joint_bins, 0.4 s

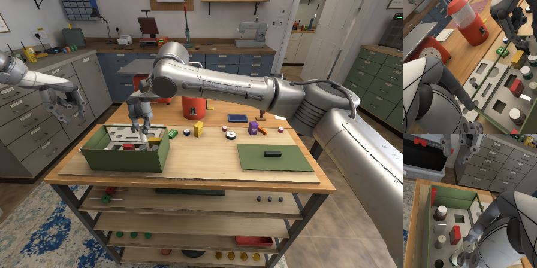R joints 93 23 -63 96 83 -63 37, 571 214 1002, -15 8 -98, 50 87 0, 4, tips 16 37 134, 17 66 135, 7 48 68, -11 47 60. L joints 46 96 -23 119 101 -67 13, 560 407 1044, 0 0 -100, -88 47 0, 10, tips 15 -32 134, 16 -70 136, 7 -47 80, -11 -44 71. Torso joints 581. Base. Head 3 36. Camera 142 7 1302, 81 4 -59, 5 -100 0

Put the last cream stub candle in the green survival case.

115 120 112 133 105 141 139 0 128 128 128 128 128 128 128 128 128 128 128 128 127 128 128 129 128 129 128 23 128 128 128 128 128 128 128 128 128 128 128 128 129 128 128 128 128 128
